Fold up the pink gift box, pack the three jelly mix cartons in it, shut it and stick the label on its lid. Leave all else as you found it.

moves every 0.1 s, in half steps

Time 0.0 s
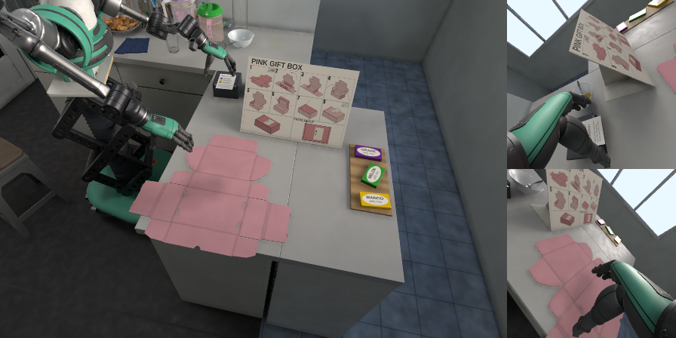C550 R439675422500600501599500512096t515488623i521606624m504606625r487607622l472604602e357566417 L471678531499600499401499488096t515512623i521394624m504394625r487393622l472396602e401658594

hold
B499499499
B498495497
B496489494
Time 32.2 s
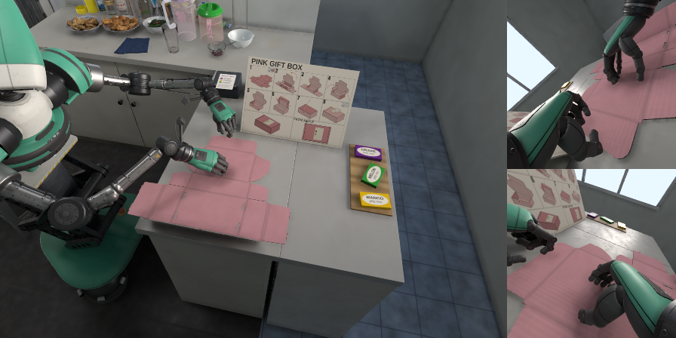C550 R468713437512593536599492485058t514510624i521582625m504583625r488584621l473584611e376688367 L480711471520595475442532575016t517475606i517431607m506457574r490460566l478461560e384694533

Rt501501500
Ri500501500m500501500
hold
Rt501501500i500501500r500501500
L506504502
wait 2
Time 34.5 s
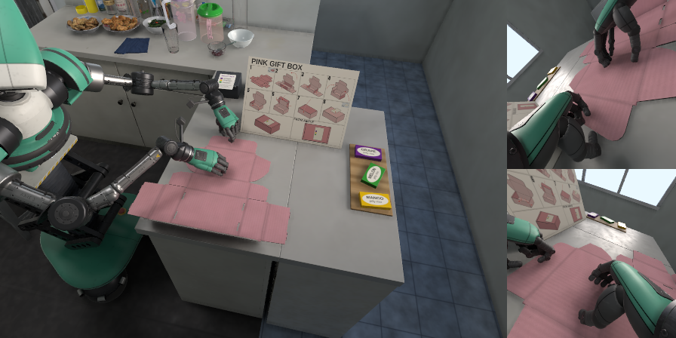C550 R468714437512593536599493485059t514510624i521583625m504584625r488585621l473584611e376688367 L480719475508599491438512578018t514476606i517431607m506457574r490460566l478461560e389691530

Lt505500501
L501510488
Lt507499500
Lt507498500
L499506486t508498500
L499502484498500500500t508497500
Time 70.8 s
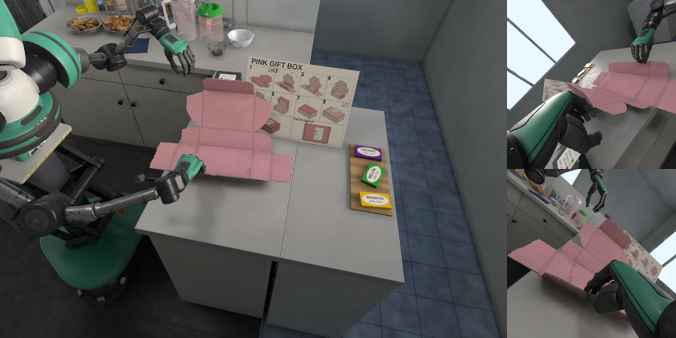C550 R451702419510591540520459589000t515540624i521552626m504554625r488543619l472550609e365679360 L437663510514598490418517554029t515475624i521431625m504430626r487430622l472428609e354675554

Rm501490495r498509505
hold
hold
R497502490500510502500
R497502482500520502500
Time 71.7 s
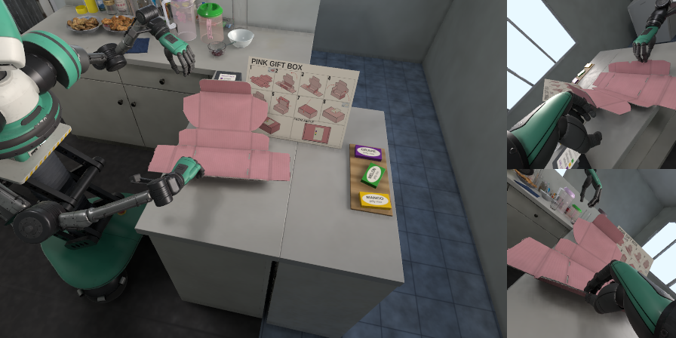C550 R451703416513591539528458586000t513541624i521552626m505556626r488546621l472550609e361682357 L437663510514598490418517554029t515475624i521431625m504430626r487430622l472428609e354675554

hold
Rt504523490i498486494m500490495r499504502 L507506459498494496500t500504500i500497500m500497499r500497500l500497500
Rt501508497i499495498m500496498r500501501 L516514421495488490500t500506500i500495500m500495499r500495500l500495500
Rt500499500i501500500m501500500r500501500l500501500 L519516404495486488500m500496500
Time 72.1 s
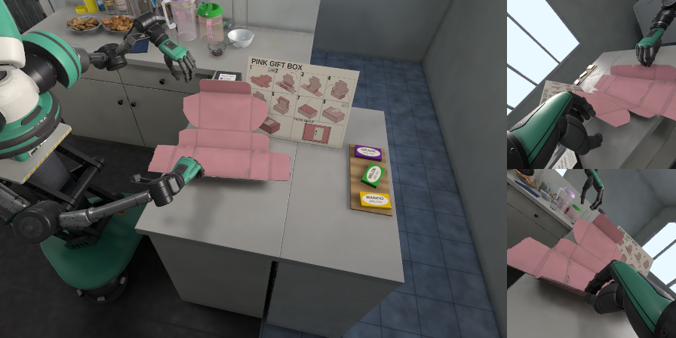C550 R451703416513591539528458586000t513540624i520553626m504556626r488546621l472550609e361682357 L440665499519598490415522549037t515479624i521428625m504427625r487427622l472424609e355674554

R500496498t500499500i501501500m501501500r500502500l500502500e501492492 L519516404495486488500
R497474492t500499500i501502500m500502500r500503500l500503500 L517516404493486488500
R495448486t500501500i500500499m499500500r500501500l500501500 L517516404493486488500e541496483
R495426492t500498500i500502500m500503500r500503500l500503500 L517516404493486488500e552514466
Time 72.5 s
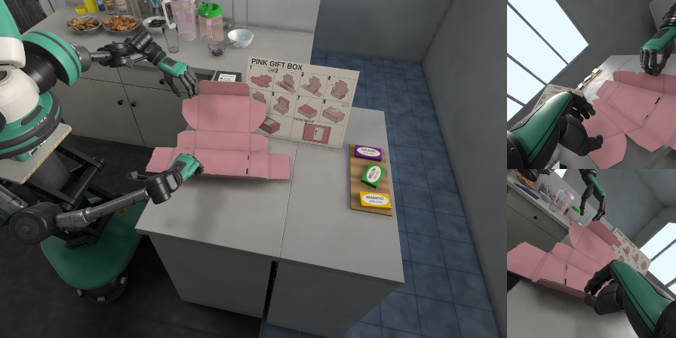C550 R451696414513591539528459587002t513538624i521554625m504557626r488548621l472552609e361679354 L444668479527596489413529539040t515481624i521426625m504426625r487425622l472423609e362671553

R498414502500502500500i500504500m500502500r500504500l500504500 L517514408493488488500
R496422498500508502500t501492500i500510500m500507499r500512501l501510500 L512508441495492490500
R489440487500516502500t502487500i500514500m500511499r500516501l500517500 L502502478
R480462467498526500500t502483500i500516500m500512499r500519501l500519500
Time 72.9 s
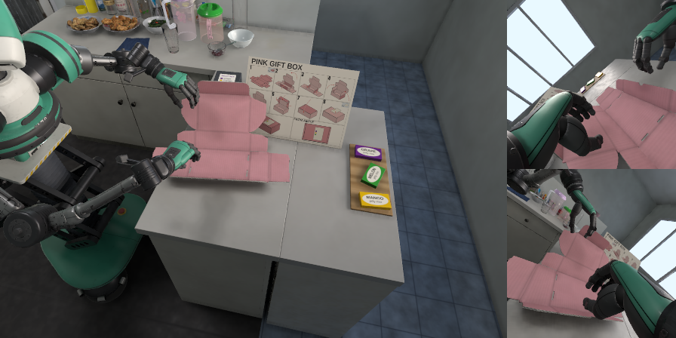C550 R449681412516591538536459584023t514528624i521566626m504567625r488562622l472566609e362675351 L446670469532594488412534534040t515481624i521426625m504426625r487425622l472423609e370675546

R471482454498532500500t501488500m500510500
R468492444500536502500r500510500l500508500
R468494444500536502500
R468494444500536502500
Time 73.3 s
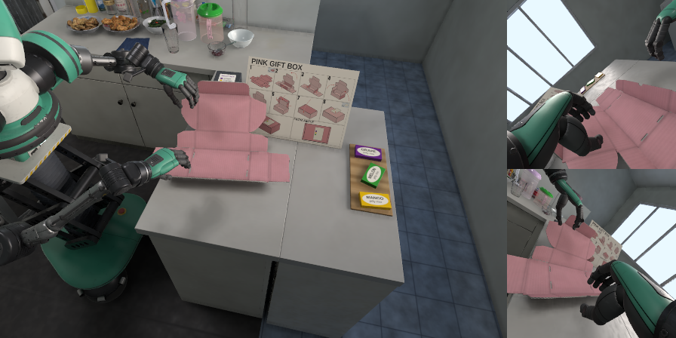C550 R443679400524592531558460571040t515519624i521574626m504574625r488574622l472577609e350678339 L446670469532594488412535534040t515481624i521426625m504426625r487425622l472423609e369675546

R466494446500536502500
R466494446498536502500
R468494444498536502500
R470496444498538502500
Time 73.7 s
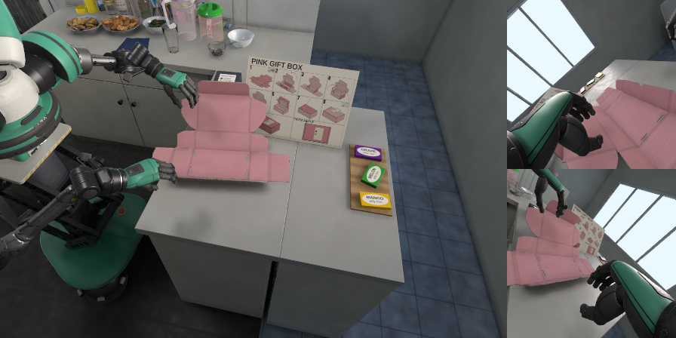C550 R436678388531592523576462553040t515519624i521574626m504574625r488575622l472577609e337678329 L446670469532594488412535534040t515481624i521426625m504426625r487425622l472423609e369675546

R470496444498538502500
R468494446498536502500
R468494446498536502500
R470494446500536502500
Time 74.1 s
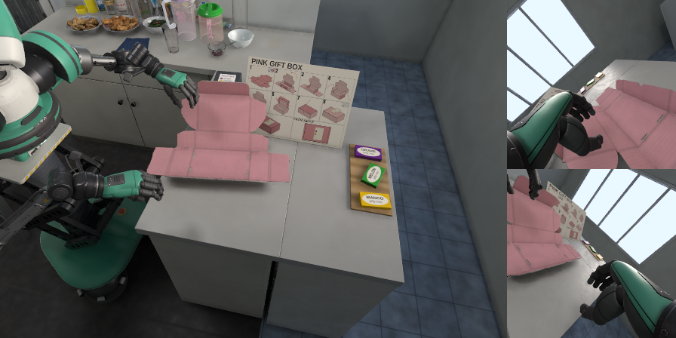C550 R430677375535593513588463530040t515519624i521574626m504574625r488575622l472577609e326675323 L446670469532594488412535534040t515481624i521426625m504426625r487425622l472423609e369675546

R470494444500536502500
R470496444498538504500
R470496446498538504500
R470494446498536502500
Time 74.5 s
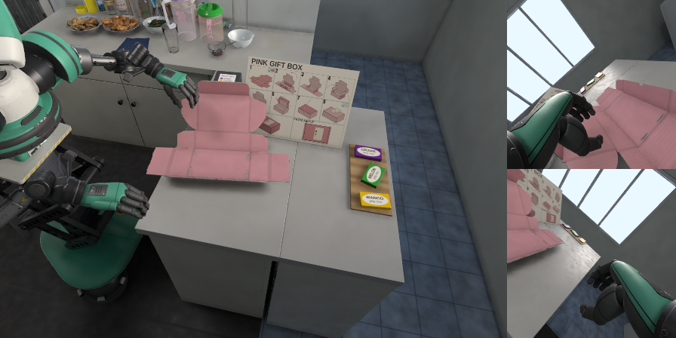C550 R423676363535593503593465504040t515519624i521574626m504574625r488575622l472577609e317672319 L446670469532594488412535534040t515481624i521426625m504426625r487425622l472423609e369675546

R472494450498534502500
R482496469498522502500
hold
R500500498
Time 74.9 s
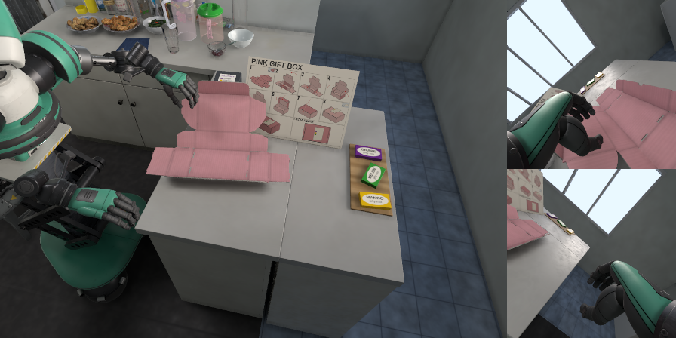C550 R420675357535594497593465492040t515519624i521574626m504574625r488575622l472577609e313669318 L446670469532594488412535534040t515481624i521426625m504426625r487425622l472423609e369675546

hold
hold
B500496504
B500488511
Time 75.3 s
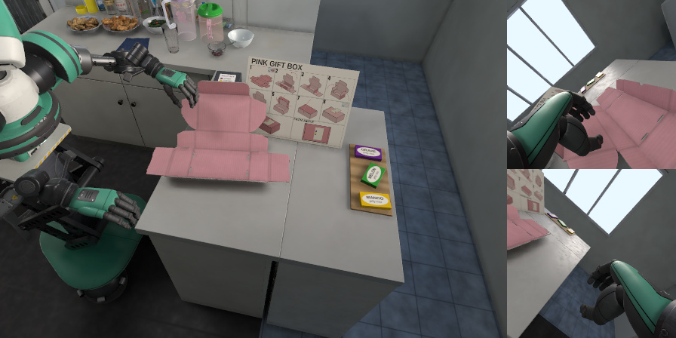C550 R421675357534594497594465493040t515519624i521574626m504574625r488575622l472577609e313669317 L445670470532594488412535533040t515481624i521426625m504426625r487425622l472423609e369675546

B500480518
B501472525
B501465532
B501458538
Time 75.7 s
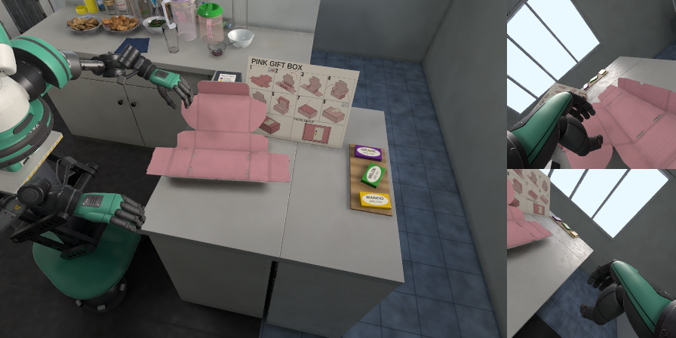C550 R425675354535594500594465501040t515519624i521574626m504574625r488575622l472577609e320669307 L440670468533594491410535526040t515481624i521426625m504426625r487425622l472423609e359675539

B501452543
B502447548
B503443551
B503440554
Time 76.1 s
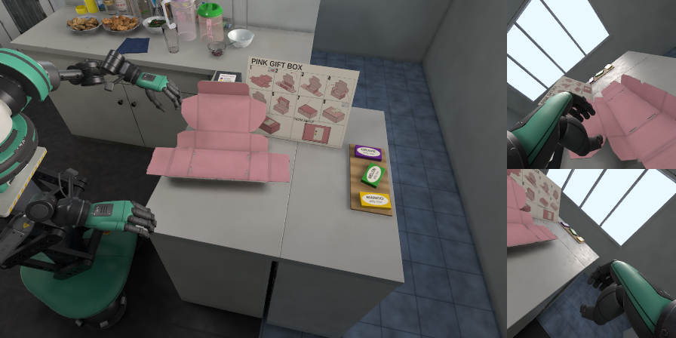C550 R433675349534594505593465514040t515519624i521574626m504574625r488575622l472577609e335669288 L431670464534594496407535512040t515481624i521426625m504426625r487425622l472423609e341675524

B503439556
R500500500 B503438556
B503439555
B503441553
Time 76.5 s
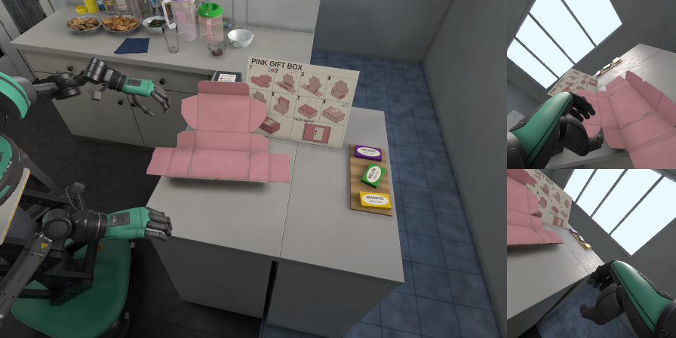C550 R442675345533594511589465530040t515519624i521574626m504574625r488575622l472577609e357669269 L422670459535594502406535497040t515481624i521426625m504426625r487425622l472423609e323675502

L502500500 B502444551
B502448547
B502453542
B501459537
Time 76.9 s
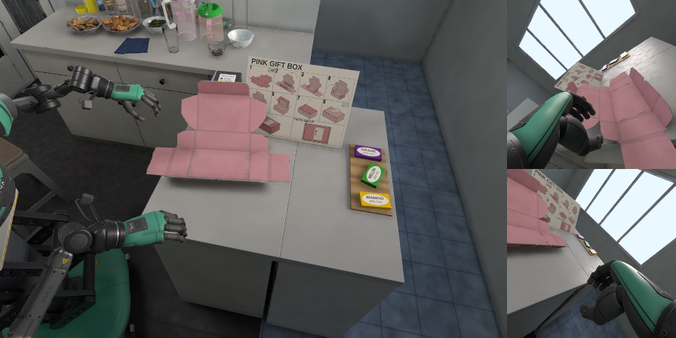C550 R451675344531594515584465541040t515519624i521574626m504574625r488575622l472577609e377669256 L416670453534594506408535484040t515481624i521426625m504426625r487425622l472423609e311675482

B501466531
B501474523
B500482516
B499490509
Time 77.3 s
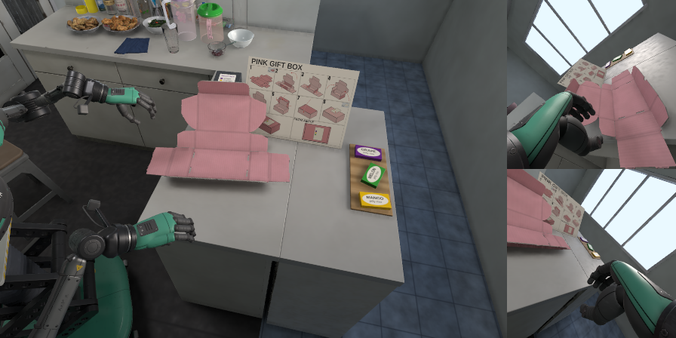C550 R455675343530594517581465547040t515519624i521574626m504574625r488575622l472577609e389669251 L413670450533594509409535478040t515481624i521426625m504426625r487425622l472423609e306675471

B500495505
B500492507
B500485515
B501476524
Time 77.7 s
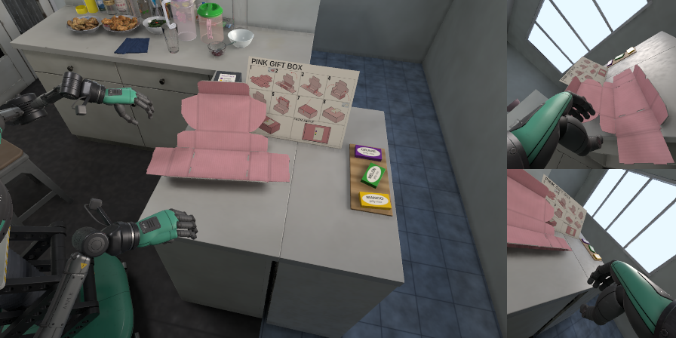C550 R457675345529594518580465550040t515519624i521574626m504574625r488575622l472577609e393669249 L411670450533594509410535475040t515481624i521426625m504426625r487425622l472423609e304675467

B501468531
B501460538
B502454545
B503449550
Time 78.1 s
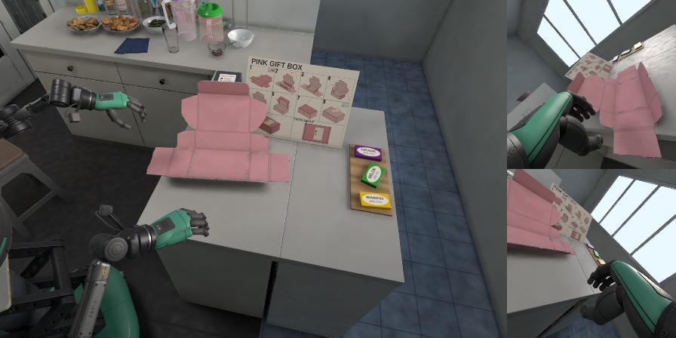C550 R464675345527594522573465559040t515519624i521574626m504574625r488575622l472577609e411669244 L405670444532594513413535464040t515481624i521426625m504426625r487425622l472423609e298675450

B503445554
B503441558
B504438561
B504438561
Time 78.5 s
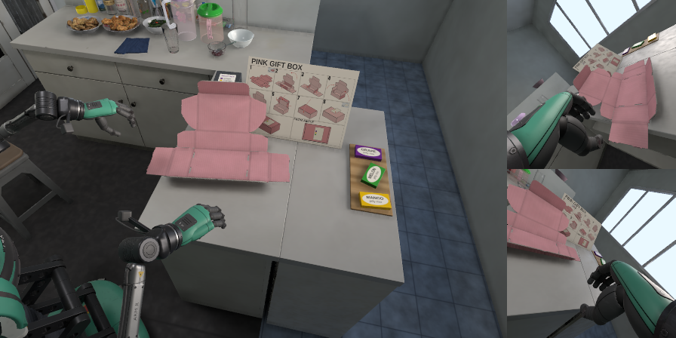C550 R474675349523594526562465571040t515519624i521574626m504574625r488575622l472577609e438669240 L399670436529594519421535449040t515481624i521426625m504426625r487425622l472423609e292675424

B504438560
B503440559
B503443556
B503447552
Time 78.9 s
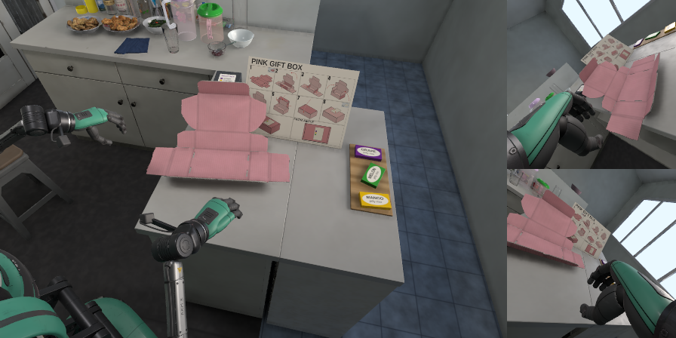C550 R483675354518594530549465580040t515519624i521574626m504574625r488575622l472577609e467669241 L394670427525594524431535437040t515481624i521426625m504426625r487425622l472423609e291675396

B502452547
B501458542
B501465535
B501472527
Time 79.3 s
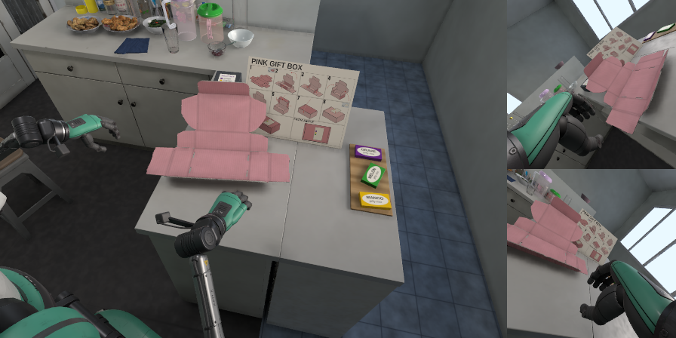C550 R488675359514594532539465585040t515519624i521574626m504574625r488575622l472577609e487669245 L392670421522594527439535429040t515481624i521426625m504426625r487425622l472423609e293675376

B501480519
B500489511
B501495504
B504492505
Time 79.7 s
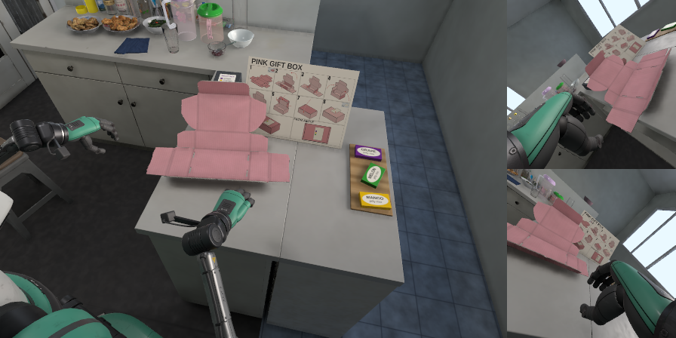C550 R490675361513594532536465587040t515519624i521574626m504574625r488575622l472577609e494669246 L391670420522594527441535427040t515481624i521426625m504426625r487425622l472423609e294675371

B509482511
B515472518
B520463523
B524456528
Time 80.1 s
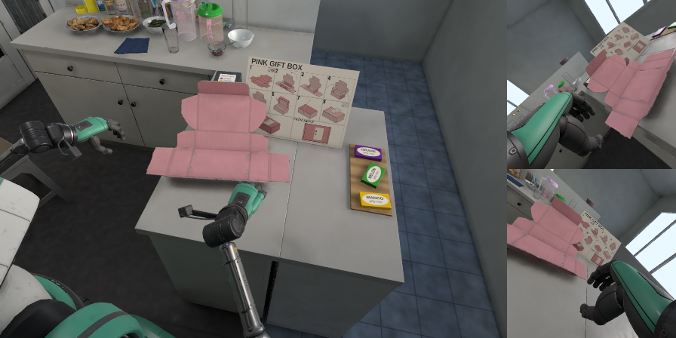C550 R500675367512594533531465589040t515519624i521574626m504574625r488575622l472577609e508669252 L398670420520594528446535424040t515481624i521426625m504426625r487425622l472423609e302675366

B527450532
B530446536
B532443538
B532442538
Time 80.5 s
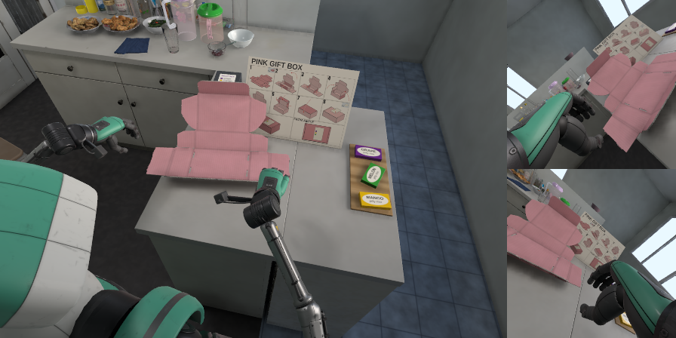C550 R516675380508594534521465591040t515519624i521574626m504574625r488575622l472577609e536669266 L409670421517594530454535418040t515481624i521426625m504426625r487425622l472423609e319675358

B531442537
B530445535
B527450532
B523457528
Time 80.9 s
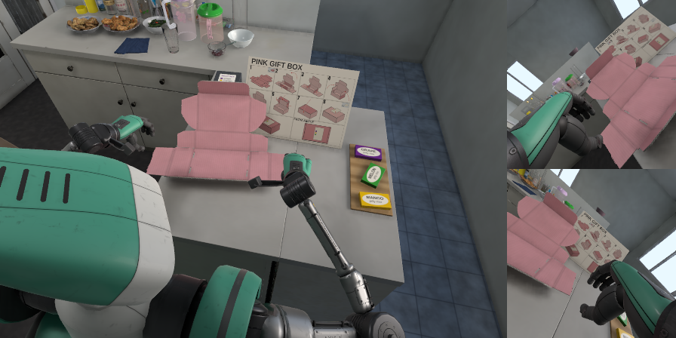C550 R532675393504594534512466593040t515519624i521574626m504574625r488575622l472577609e563669283 L421670424513594532463534414040t515481624i521426625m504426625r487425622l472423609e338675351

B519464523
B515473518
B509483512
B504493505
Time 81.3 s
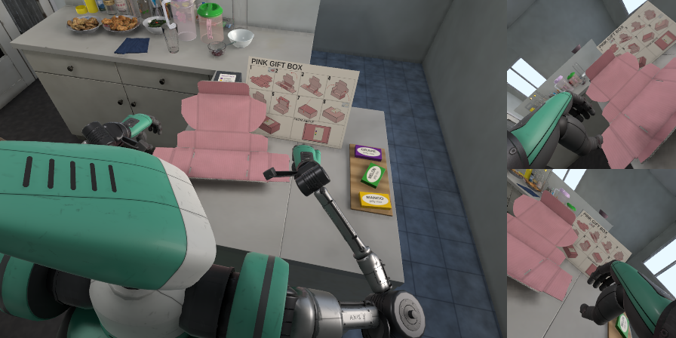C550 R538676400502594534508466594040t515519624i521574626m504574625r488575622l472577609e576669293 L425670426512594532467534412040t515481624i521426625m504426625r487425622l472423609e348675349

hold
hold
hold
hold
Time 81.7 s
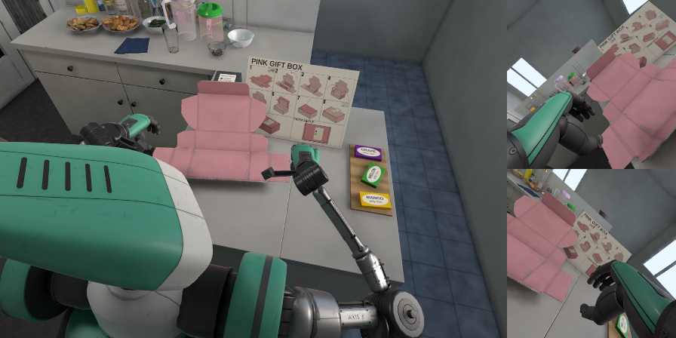C550 R537675400503594534507465594040t515519624i521574626m504574625r488575622l472577609e576669293 L425670425512594532467535412040t515481624i521426625m504426625r487425622l472423609e348675348

B500499501
B503494511
B508484528
B512477541
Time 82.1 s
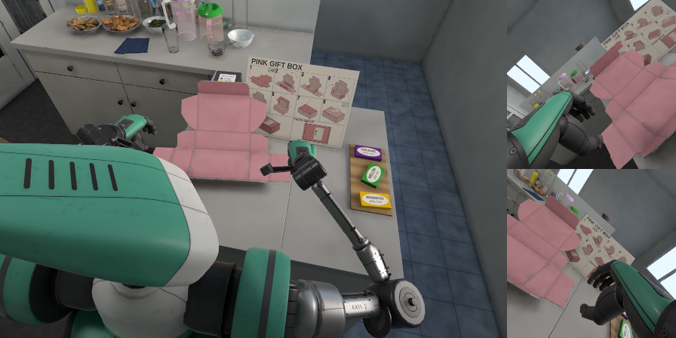C550 R534675406501594535502465594040t515519624i521574626m504574625r488575622l472577609e579669299 L421670424511594533472535411040t515481624i521426625m504426625r487425622l472423609e349675345

B513475543
B510480534
B504490517
hold
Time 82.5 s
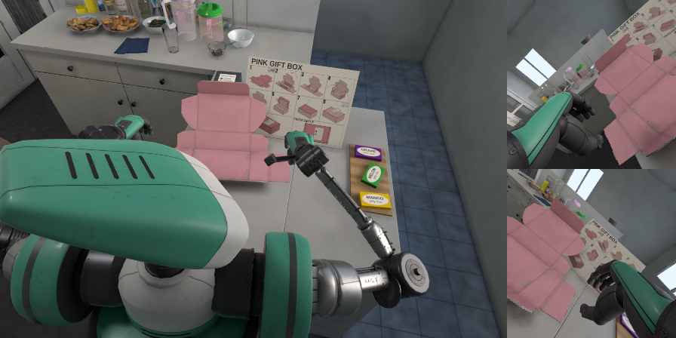C550 R533676414498594534495466594040t515519624i521574626m504574625r488575622l472577609e586669313 L419670424507594534479534409040t515481624i521426625m504426625r487425622l472423609e352675337

hold
hold
hold
hold
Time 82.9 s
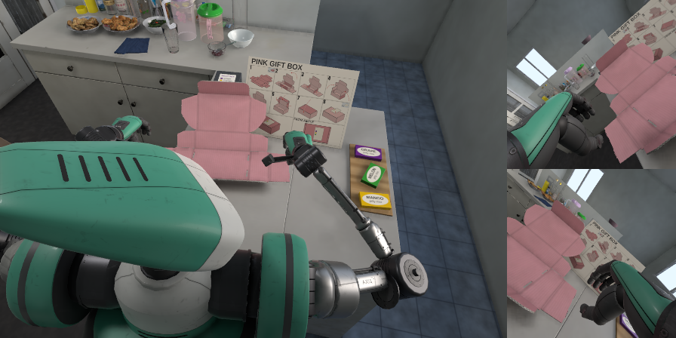C550 R533675414498594534495465594040t515519624i521574626m504574625r488575622l472577609e586669313 L418670424507594534479535409040t515481624i521426625m504426625r487425622l472423609e352675337

hold
hold
hold
hold
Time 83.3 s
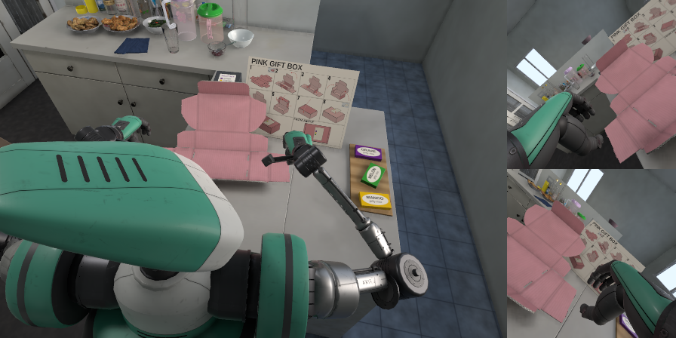C550 R532675414498594535495465594040t515519624i521574626m504574625r488575622l472577609e586669313 L418670424508594534479535409040t515481624i521426625m504426625r487425622l472423609e352675337

R484516499494486498500t500498500i500503500m500503500r500503500l500502500 L531512512494514504500t500503500i500497500m500497500r500497500l500497500
R464530499490472497500t500497500l500503500 L560522522488528507500t500508500i500491500m500491500r500491500l501494500
R458536501488466497500 L572526529487532509500t500513500i500486500m500486500r500487500l500487499
R458538501486464497500 L574526527487532509500t500512500i500488500m500488500r500488500l500488499
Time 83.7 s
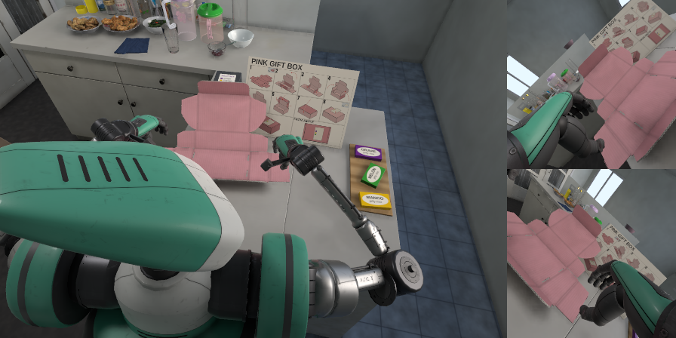C550 R525682413494596526475473593045t515517624i521577626m504577625r488577622l472580609e585671315 L430675428508597524460525412060t515490624i521415625m504415626r487415622l472413609e359677346

R458536499486464497500 L574526525487534509500
R456534497488466499500 L574526525487534509500
R456536497488466499500 L574528527487534509500
R458536499486466497500 L574528527487534509500
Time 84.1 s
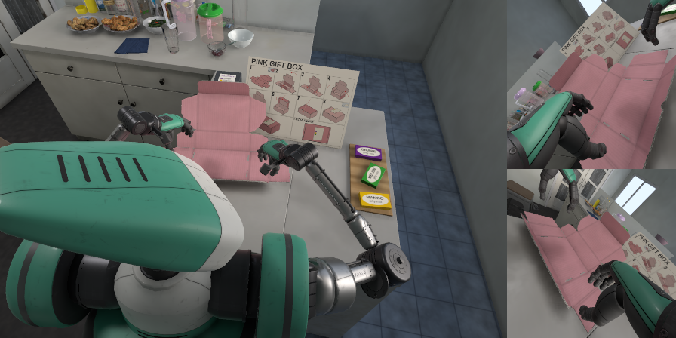C550 R515690412491599514451483585045t515516624i521577626m504577625r488578622l472580609e581674321 L446681433505599512438513423070t515495624i521411625m504411626r487410622l472408608e371677358

R458536501486466497500 L574526527486532507500
R460534499488468497500 L572528525488532507500
R474520498494480498500 L562540521490528507500
R492504499498494500500 L547552517492522505500
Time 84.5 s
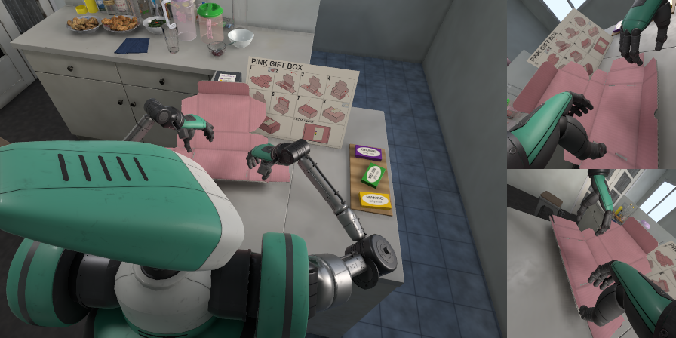C550 R508695412491599505435490576045t515516624i521577626m504577625r488578622l472580609e577677328 L460689438502600502422502438070t515495624i521411625m504411626r487410622l472408608e385675368

L529570510496512502500
L510588503
R498500500 L502598500500500500500
L498592500
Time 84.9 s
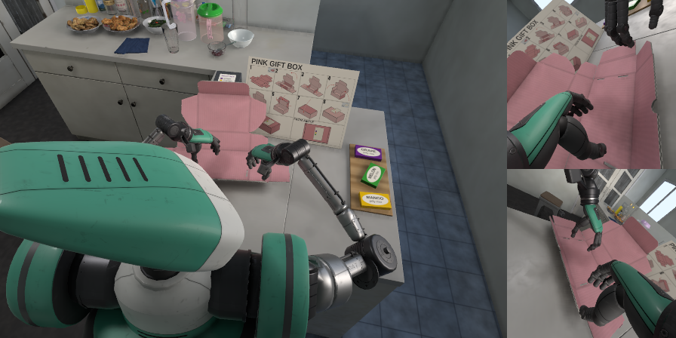C550 R508695412491599505436490576045t515516624i521577626m504577625r488578622l472580609e577677328 L462708439501600500420501440070t515495624i521411625m504411626r487410622l472408608e388681366

L500570500
L500544498
L500520500
hold
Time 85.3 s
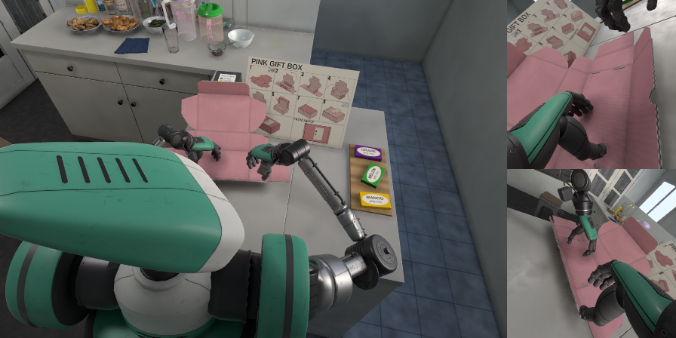C550 R508695412491599506436490576045t515516624i521577626m504577625r488578622l472580609e577677328 L462715439501600501420501440070t515496624i521411625m504411625r487410622l472408608e389684363

hold
L498514498
hold
Lt501499501
hold
R500500502
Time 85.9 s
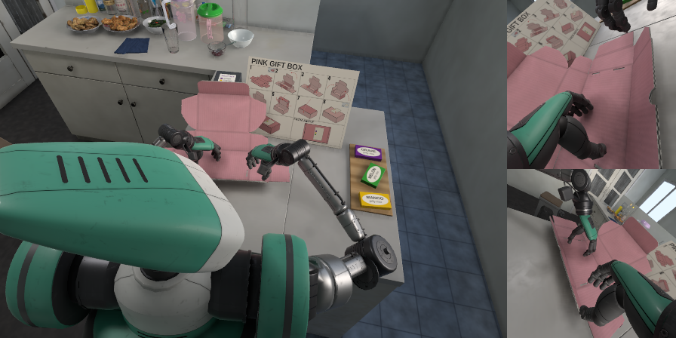C550 R508695412491599505436490576045t515516624i521577626m504577625r488578622l472580609e577677328 L462715439500600501420501440070t515496624i521411625m504411625r487410622l472408608e389684363

R500500504 Lm501499500
hold
hold
hold
R500530504
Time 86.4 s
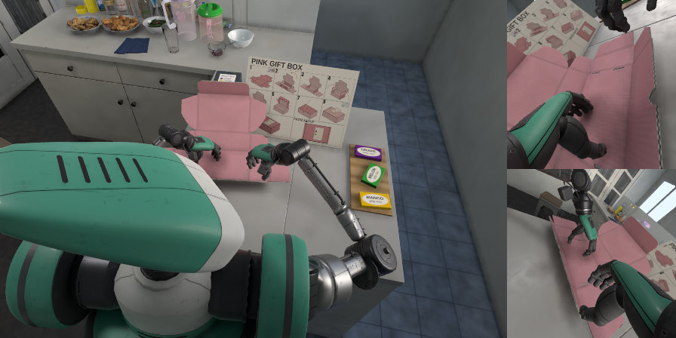C550 R509695412491599505436490576045t515516624i521577626m504577625r488578622l472580609e576677328 L462715439500600501420501440070t515496625i521411625m504411625r487410622l472408608e389684364

R501560508
R500574506 Lm500499501
R501562508
R500526530496498500500 L498514498
